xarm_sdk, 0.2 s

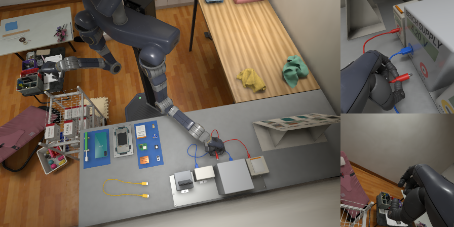R 378 -401 187, 25 -44 -86, 42 -75 50, 17, tips 17 25 106, 17 69 108, 7 43 74, -10 40 66, -21 39 60. L 196 705 44, 33 32 -89, 69 -72 0, 1, tips 18 -34 106, 19 -56 108, 7 -45 62, -10 -43 55, -22 -42 51. Base. Camera 536 624 1157, -34 -24 -91, -55 83 -1
right.set_servo_cartesian([377.7, -401.1, 187.4, 149.8, -0.2, 29.5])
right.set_gripper_position(148)
right.move_thumb(17.2, 24.7, 106.2)
right.move_index(16.9, 69.5, 107.7)
right.move_middle(6.6, 43.4, 73.8)
right.move_ring(-9.7, 40.1, 65.9)
right.move_little(-21.0, 39.3, 59.7)
left.set_servo_cartesian([195.9, 705.2, 44.0, 179.9, -27.5, 43.8])
left.set_gripper_position(11)
left.move_thumb(18.1, -34.1, 106.2)
left.move_index(18.7, -56.0, 108.0)
left.move_middle(6.6, -44.7, 62.2)
left.move_ring(-9.9, -43.2, 55.5)
left.move_little(-21.8, -41.7, 51.0)
base.move(0.0, 0.0, 0.0)

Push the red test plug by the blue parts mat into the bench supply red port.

right.set_servo_cartesian([377.5, -401.1, 187.6, 149.8, -0.2, 29.5])
right.set_gripper_position(152)
right.move_thumb(17.1, 24.6, 106.8)
right.move_index(16.8, 69.4, 107.7)
right.move_middle(6.6, 43.7, 73.6)
right.move_ring(-9.9, 40.2, 65.4)
right.move_little(-20.7, 39.3, 59.8)
left.set_servo_cartesian([203.5, 714.3, 43.2, 179.9, -26.1, 43.7])
left.set_gripper_position(0)
left.move_thumb(18.5, -41.8, 102.3)
left.move_index(20.2, -48.2, 103.4)
left.move_middle(6.6, -44.7, 62.6)
left.move_ring(-10.1, -43.5, 55.3)
left.move_little(-21.5, -41.7, 51.0)
base.move(0.0, 0.1, 0.0)
